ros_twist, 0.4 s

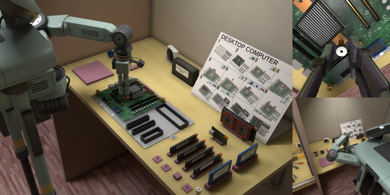R 564 37 927, -1 -1 -100, -69 -73 1, 24. Base. Camera -71 -976 1761, 48 65 -60, 80 -59 0

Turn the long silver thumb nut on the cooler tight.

twist: {linear: {x: 0.000, y: 0.000, z: 0.000}, angular: {x: 0.00, y: 0.00, z: 2.24}}
gripper: {position: 0.024}
cmd_vel: {linear: {x: 0.000, y: 0.000}, angular: {z: 0.000}}
